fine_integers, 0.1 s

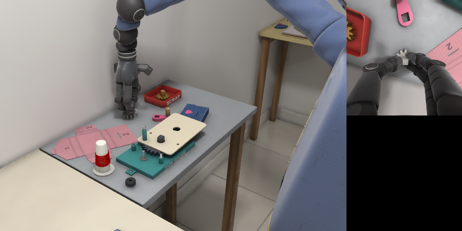R 770 -45 39, 0 -1 -100, -28 96 -1, 8, tips 0 -15 176, 15 15 178, -15 15 178. Camera -22 822 653, 50 -71 -49, -82 -58 1
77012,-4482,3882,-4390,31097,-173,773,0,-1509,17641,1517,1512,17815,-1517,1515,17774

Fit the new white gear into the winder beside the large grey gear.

77048,-4497,5916,-4393,31096,-174,0,0,-757,17332,1517,885,17577,-1517,987,17558
